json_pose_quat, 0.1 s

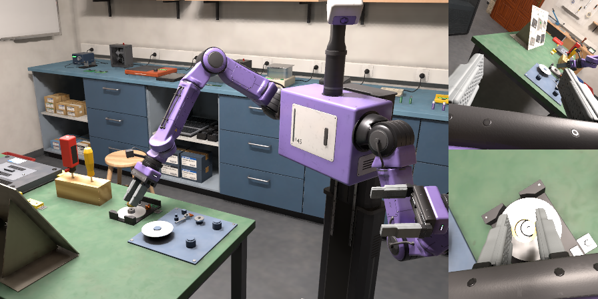R 645 -286 52, 62 5 -78, 9 -100 0, 32. L 368 456 257, 78 -62 -7, -56 -75 36, 94. Base. Camera 1106 973 698, -52 -79 -34, -84 55 0
{"right": {"position": [0.645, -0.286, 0.052], "rotation": [0.013, -0.943, -0.042, -0.330], "gripper": 0.032}, "left": {"position": [0.368, 0.456, 0.257], "rotation": [0.340, 0.723, -0.109, 0.591], "gripper": 0.094}, "base": [0.000, 0.000, 0.000]}

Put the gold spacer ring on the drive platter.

{"right": {"position": [0.648, -0.289, 0.046], "rotation": [0.013, -0.942, -0.041, -0.331], "gripper": 0.026}}
